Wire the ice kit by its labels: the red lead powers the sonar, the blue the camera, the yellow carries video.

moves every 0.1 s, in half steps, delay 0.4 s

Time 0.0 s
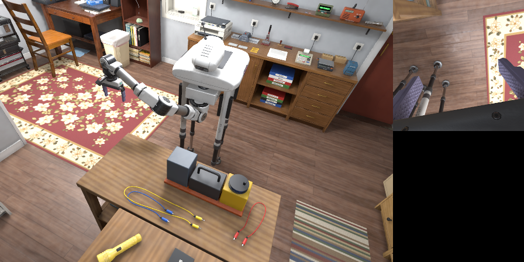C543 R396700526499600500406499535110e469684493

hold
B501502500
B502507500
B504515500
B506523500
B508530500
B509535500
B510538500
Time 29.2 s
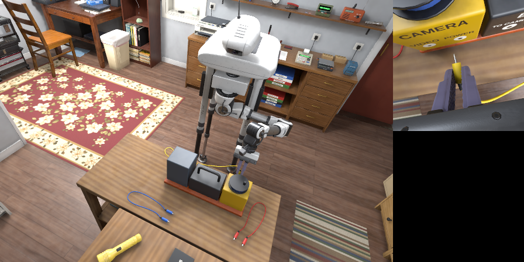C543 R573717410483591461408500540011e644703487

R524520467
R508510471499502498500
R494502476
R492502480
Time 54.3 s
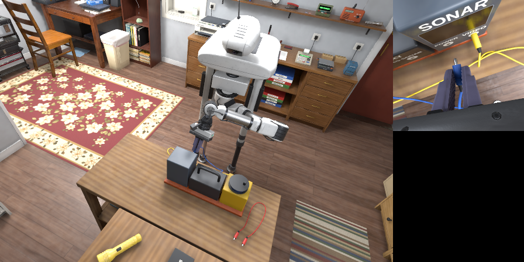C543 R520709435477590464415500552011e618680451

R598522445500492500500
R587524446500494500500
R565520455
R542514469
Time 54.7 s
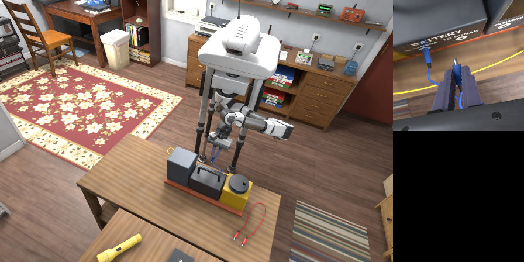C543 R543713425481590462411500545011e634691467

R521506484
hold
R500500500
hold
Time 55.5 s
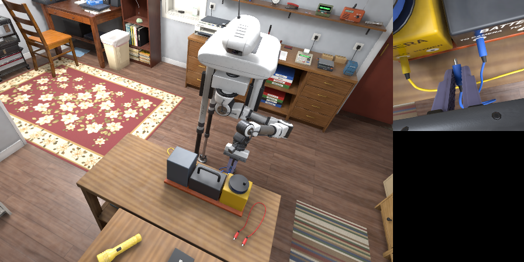C543 R561718413482590461409500541011e642700480

R510508493
R520516483
R532524474500498500500
R534528469
R520522469
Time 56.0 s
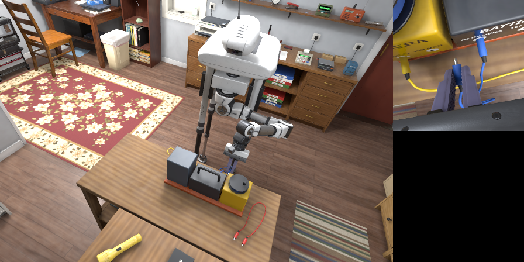C543 R561718413482590461409500542011e642700480

R503510471
R494502476
R491500478
R491500478
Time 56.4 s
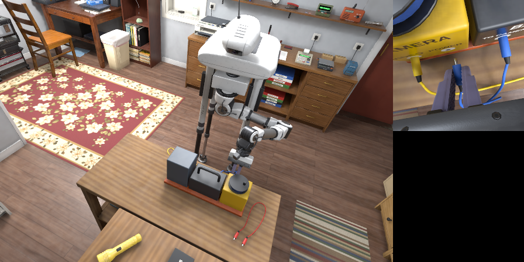C543 R567723408482591461409500541011e642704483

R490500476
R492500480
hold
hold
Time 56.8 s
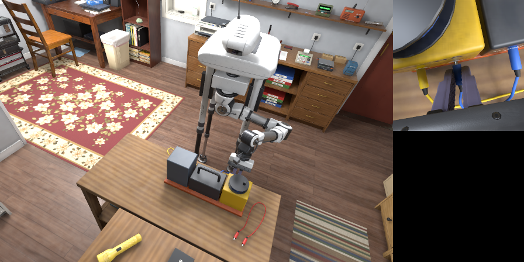C543 R566723403483591462409500541011e641704480

R499500494
R501500502
R501500502
R501500502
hold
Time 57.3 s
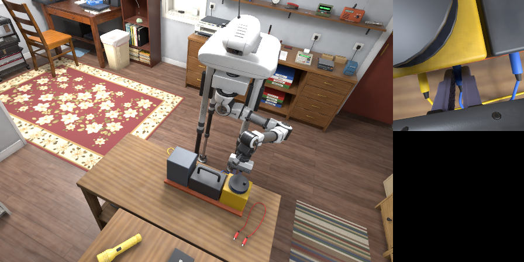C543 R566723402483592463409500541011e640703477

hold
R501500502500500500519
hold
hold
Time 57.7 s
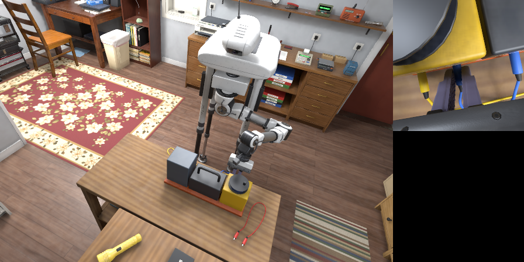C543 R566723402483591461409500541011e641703479

hold
hold
hold
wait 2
R503484505e499498498
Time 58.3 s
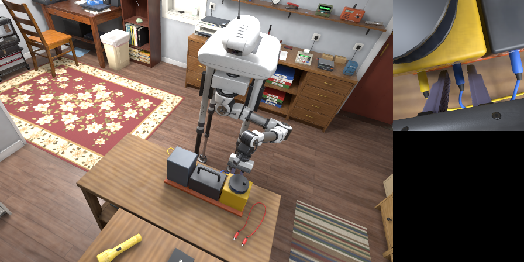C543 R566724402482590461409500541030e641704479

R505466513
R506446524
R505436531
R504442529
R501458524
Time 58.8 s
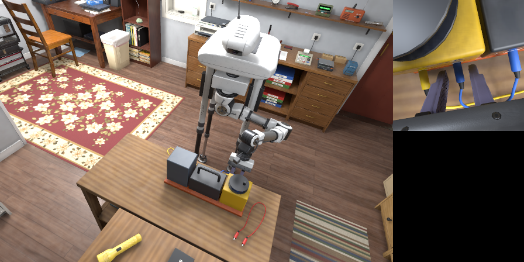C543 R566721403483590461409500541030e641703479

R500480513
R500494504
hold
hold
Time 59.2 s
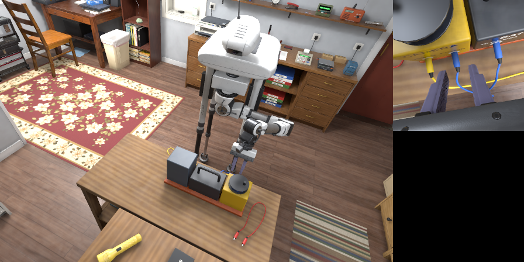C543 R567710409482590461409500541030e642697481

hold
B500503500
B500509500
B500516500
B501523500
B501529500
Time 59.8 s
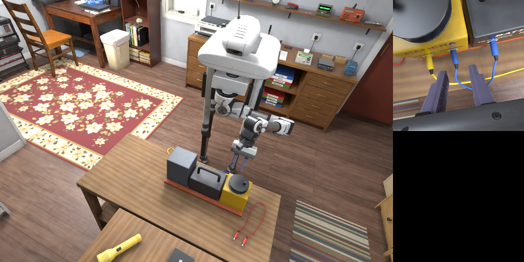C543 R567708410482590461409500541030e642696481

B501534500
B501538500
B501540500
B501542500
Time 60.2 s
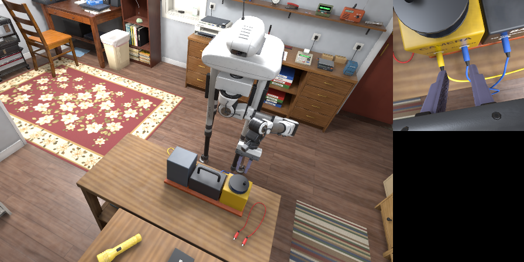C543 R574708407483590461409500541030e648696479

B501542500
B502542500
B502540499
B501537499
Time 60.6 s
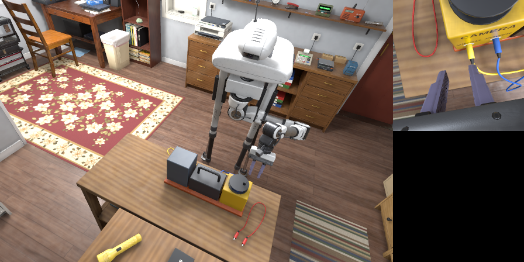C543 R589708401482590461409500541030e662696473

B501532500
B501527500
B501521500
B500515500
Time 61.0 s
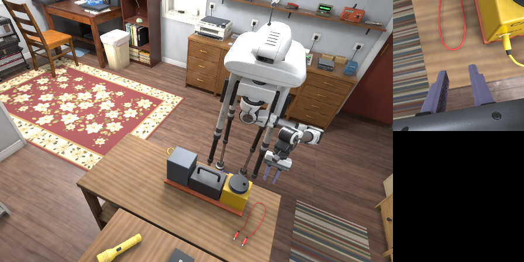C543 R604708395482591461409500541030e678696466

B500508500
hold
hold
hold
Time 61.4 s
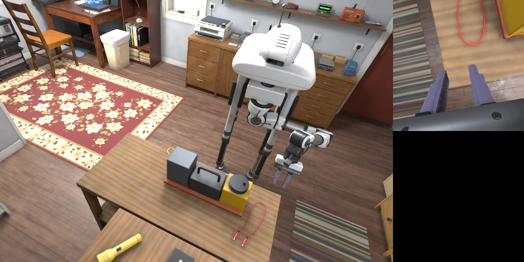C543 R614708391482591461409500541030e689696462

hold
hold
R490498485
R481496467
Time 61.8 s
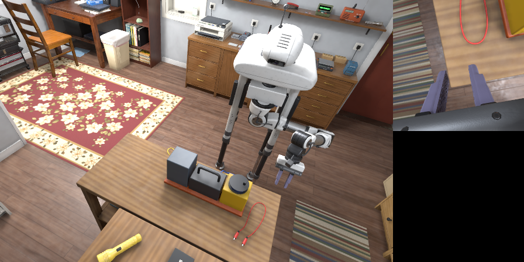C543 R615708390482590461409500541030e691696461

R466496443
R454494425
R445492411
R440490405
R436494403
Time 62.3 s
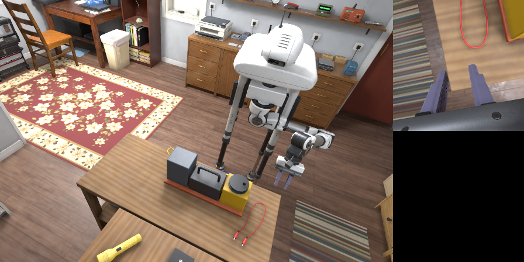C543 R613707387482590461409500541030e689695458

R435498405497504499500
R428512413497508499500
R422526423499514498500
R414544439500520500500
